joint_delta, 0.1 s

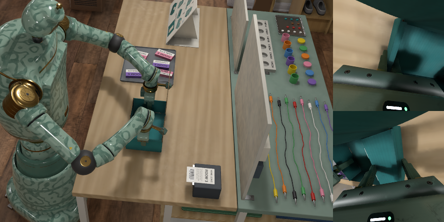R joints 63 28 -59 92 103 -102 84, 517 -80 78, 0 37 -93, 0 -93 -37, 69. L joints 65 26 -66 88 98 -117 92, 519 140 35, 0 0 -100, -1 -100 0, 8. Torso joints 288. Base. Camera 611 -1272 1476, 0 70 -72, 100 7 6

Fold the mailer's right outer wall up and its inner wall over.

R540468439479488441569496 L499501503501501503497496 B500500500
